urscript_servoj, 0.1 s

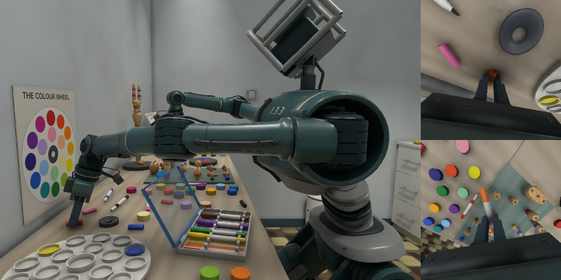R joints 119 74 -110 99 99 -97 -26, 423 -416 145, 0 0 -100, 77 -64 0, 11. L joints 89 -7 -106 35 -93 72 -116, 651 12 15, 29 10 -95, -32 95 0, 14. Torso joints 273. Base. Camera 289 728 331, -1 -99 -13, -100 1 1
servoj([2.0829, 1.2871, -1.9213, 1.7296, 1.7307, -1.6941, -0.4469]) # right
rq_move(230) # right
servoj([1.5580, -0.1260, -1.8535, 0.6093, -1.6300, 1.2578, -2.0250]) # left
rq_move(224) # left
set_torso([0.273])
set_base([0.000, 0.000, 0.0000])

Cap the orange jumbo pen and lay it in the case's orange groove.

servoj([2.0827, 1.2866, -1.9109, 1.7523, 1.7435, -1.6910, -0.4648]) # right
rq_move(255) # right
servoj([1.5696, -0.1206, -1.8498, 0.6204, -1.6268, 1.2668, -2.0231]) # left
rq_move(254) # left
set_base([0.000, 0.000, 0.0002])
